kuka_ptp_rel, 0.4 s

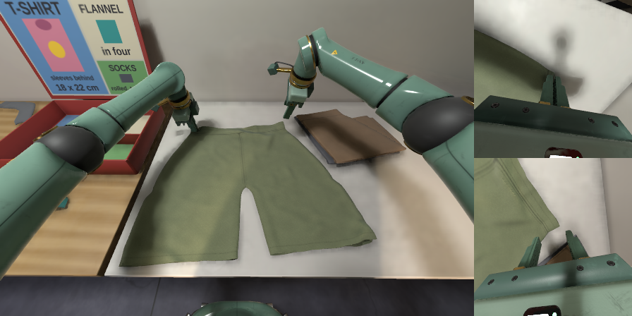R joints 100 21 -77 57 -139 99 -76, 725 -178 105, 29 3 -96, 95 -17 28, 50. L joints 89 15 -64 48 96 -100 -33, 714 167 29, 17 -11 -98, 99 -2 17, 3. Torso joints 201. Base. Head 0 50. Camera 207 0 448, 64 0 -77, 0 -100 0

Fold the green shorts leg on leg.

R: PTP_REL {A1 2.87, A2 4.30, A3 -0.03, A4 13.25, A5 -2.76, A6 12.53, A7 16.19}
L: PTP_REL {A1 0.02, A2 -0.05, A3 0.01, A4 -0.12, A5 -0.01, A6 0.02, A7 -0.08}
L: GRIP(5.0)
